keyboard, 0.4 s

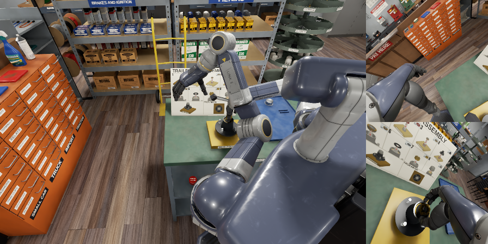R 234 664 740, 0 100 -1, 28 1 96, 39, tips 14 20 125, 24 74 125, 6 75 125, -10 40 63, -21 39 57. L 25 438 630, 8 99 7, 100 -8 -2, 96, tips 15 12 123, 21 -106 124, 4 -106 125, -13 -107 122, -28 -104 102. Base. Camera 813, -1 69 73, 100 2 0

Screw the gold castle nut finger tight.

R> q44 x1 middle 0 -1 0 little 0 0 1
